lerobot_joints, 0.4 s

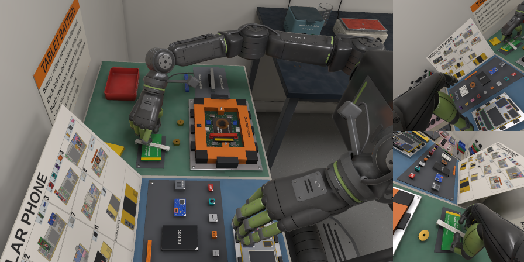R joints 88 18 -86 46 113 -64 -47, 640 -71 34, 0 0 -100, 35 94 0, 12, tips 17 28 106, 17 66 108, 6 44 74, -9 40 66, -22 39 59. L joints 113 70 -72 118 88 -96 47, 409 297 247, 0 0 -100, -100 0 0, 96, tips 15 12 123, 21 -106 124, 4 -106 125, -13 -107 122, -28 -104 102. Torso joints 337. Base. Camera 577 536 710, -7 -68 -73, -100 3 7
{"right_j1.pos": 88.1, "right_j2.pos": 17.6, "right_j3.pos": -86.3, "right_j4.pos": 46.0, "right_j5.pos": 112.7, "right_j6.pos": -64.1, "right_j7.pos": -47.4, "right_grip.pos": 12, "right_thumb_x.pos": 17.2, "right_thumb_y.pos": 28.3, "right_thumb_z.pos": 106.1, "right_index_x.pos": 17.4, "right_index_y.pos": 66.2, "right_index_z.pos": 107.5, "right_middle_x.pos": 5.8, "right_middle_y.pos": 43.6, "right_middle_z.pos": 74.3, "right_ring_x.pos": -9.5, "right_ring_y.pos": 39.8, "right_ring_z.pos": 65.8, "right_little_x.pos": -21.6, "right_little_y.pos": 39.3, "right_little_z.pos": 59.4, "left_j1.pos": 113.0, "left_j2.pos": 70.3, "left_j3.pos": -72.0, "left_j4.pos": 118.5, "left_j5.pos": 88.2, "left_j6.pos": -96.3, "left_j7.pos": 47.4, "left_grip.pos": 100, "left_thumb_x.pos": 15.1, "left_thumb_y.pos": 12.0, "left_thumb_z.pos": 123.1, "left_index_x.pos": 21.1, "left_index_y.pos": -105.7, "left_index_z.pos": 124.2, "left_middle_x.pos": 4.0, "left_middle_y.pos": -106.2, "left_middle_z.pos": 125.3, "left_ring_x.pos": -12.5, "left_ring_y.pos": -106.9, "left_ring_z.pos": 121.5, "left_little_x.pos": -28.1, "left_little_y.pos": -104.4, "left_little_z.pos": 102.2, "t1.pos": 337.5, "forward.pos": 0.0, "left.pos": 0.0, "turn_left.pos": 0.0}

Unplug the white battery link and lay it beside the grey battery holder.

{"right_j1.pos": 86.4, "right_j2.pos": 14.4, "right_j3.pos": -83.7, "right_j4.pos": 38.5, "right_j5.pos": 114.7, "right_j6.pos": -66.7, "right_j7.pos": -56.6, "right_grip.pos": 0, "right_thumb_x.pos": 18.4, "right_thumb_y.pos": 44.2, "right_thumb_z.pos": 100.0, "right_index_x.pos": 19.9, "right_index_y.pos": 51.4, "right_index_z.pos": 101.5, "right_middle_x.pos": 5.8, "right_middle_y.pos": 43.6, "right_middle_z.pos": 71.8, "right_ring_x.pos": -9.5, "right_ring_y.pos": 41.0, "right_ring_z.pos": 63.4, "right_little_x.pos": -21.4, "right_little_y.pos": 39.4, "right_little_z.pos": 57.1, "left_j1.pos": 113.0, "left_j2.pos": 70.3, "left_j3.pos": -72.0, "left_j4.pos": 118.5, "left_j5.pos": 88.2, "left_j6.pos": -96.4, "left_j7.pos": 47.4, "left_grip.pos": 100, "left_thumb_x.pos": 15.1, "left_thumb_y.pos": 12.0, "left_thumb_z.pos": 123.1, "left_index_x.pos": 21.1, "left_index_y.pos": -105.6, "left_index_z.pos": 124.2, "left_middle_x.pos": 4.0, "left_middle_y.pos": -106.2, "left_middle_z.pos": 125.3, "left_ring_x.pos": -12.5, "left_ring_y.pos": -106.9, "left_ring_z.pos": 121.5, "left_little_x.pos": -28.1, "left_little_y.pos": -104.4, "left_little_z.pos": 102.2, "t1.pos": 337.5, "forward.pos": 0.2, "left.pos": -0.2, "turn_left.pos": 0.0}
